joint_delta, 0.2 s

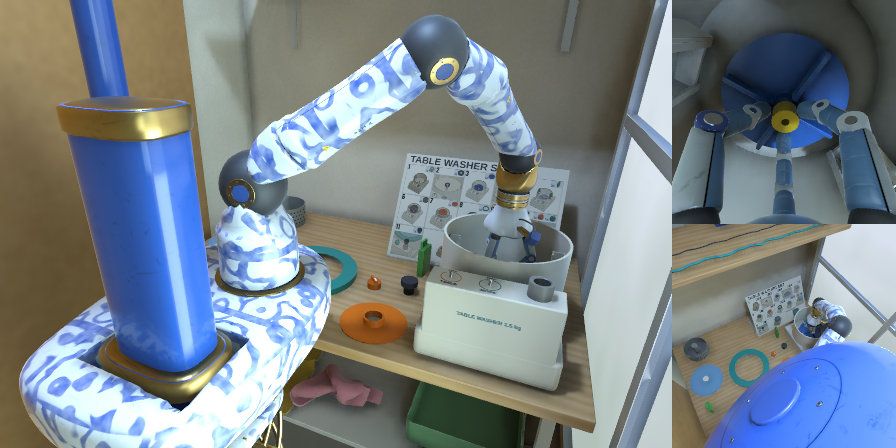R joints 78 48 40 95 -38 51 -116, 380 -384 117, 0 0 -100, -6 100 0, 33, tips 0 -24 147, 21 12 147, -22 12 147. Torso joints 588. Base. Camera -499 -418 569, 83 40 -39, 43 -90 0

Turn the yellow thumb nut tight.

R509502512505484498442491t500505500i495497500m505497500 B500500500
